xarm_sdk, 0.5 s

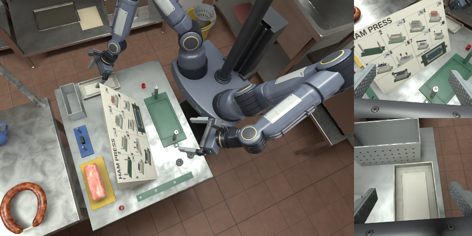R 493 -388 116, 62 -16 -77, -24 -97 0, 110. L 384 166 366, 44 -65 -62, -87 -49 -11, 110. Base. Camera 614 276 1102, -30 -23 -93, -78 62 10
right.set_servo_cartesian([493.3, -387.7, 115.6, 179.7, -40.0, -13.5])
right.set_gripper_position(850)
left.set_servo_cartesian([384.2, 166.3, 366.4, -170.1, -51.2, -68.3])
left.set_gripper_position(850)
base.move(0.0, 0.0, 0.0)

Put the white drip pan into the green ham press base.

right.set_servo_cartesian([489.5, -387.4, 56.5, 179.9, -27.8, -13.7])
left.set_servo_cartesian([384.2, 166.1, 366.4, -170.1, -51.3, -68.4])
base.move(-0.2, 0.2, 0.0)
